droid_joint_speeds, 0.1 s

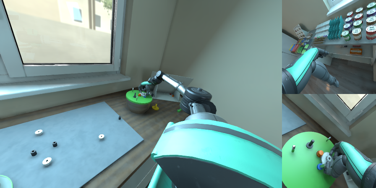R joints 96 87 -84 46 113 -56 -38, 457 -754 121, 5 -2 -100, 98 -17 6, 13, tips 17 27 106, 17 67 108, 6 44 74, -10 40 65, -22 40 58. L joints 13 53 37 135 48 -116 37, 389 428 212, 0 0 -100, -86 -51 0, 96, tips 15 12 123, 21 -106 124, 4 -106 125, -13 -107 122, -28 -104 102. Torso joints 183. Base. Head -59 20. Camera 140 -80 479, 40 -81 -44, -84 -51 17

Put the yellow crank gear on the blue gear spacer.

[0.01, 0.05, 0.01, 0.09, -0.04, 0.00, 0.05, 0.87, 0.000, 0.000, 0.000, 0.000, 0.000, 0.000, 0.000, 0.000, 0.000, 0.001, -0.002, 0.012, 0.000, 0.000, 0.000, 0.00, 0.00, 0.00, 0.00, 0.00, 0.00, 0.00, 0.00, 0.000, 0.000, 0.000, 0.000, 0.000, 0.000, 0.000, 0.000, 0.000, 0.000, 0.000, 0.000, 0.000, 0.000, 0.000, 0.000, 0.000, 0.000, 0.00, 0.00, 0.00]
